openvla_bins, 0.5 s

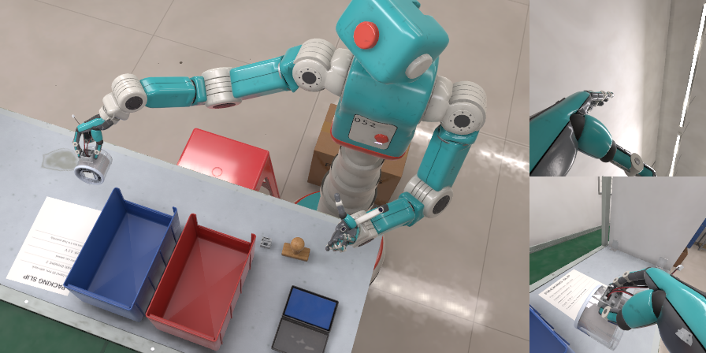R -373 -47 1175, -14 93 33, -98 -18 11, 19, tips 9 15 82, 16 44 83, 4 44 83, -6 27 37, -14 26 34. L 128 69 981, -48 -64 -61, 4 -71 71, 63, tips 10 20 74, 14 -80 77, 3 -82 76, -8 -83 73, -19 -80 59. Camera 1228, 3 -45 -89

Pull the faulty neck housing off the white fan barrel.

152 109 34 96 61 100 16 128 128 128 128 128 128 128 127 128 127 129 128 128 128 128 129 120 126 132 119 134 255 128 128 128 128 128 128 128 128 128 128 128 128 128 128 128
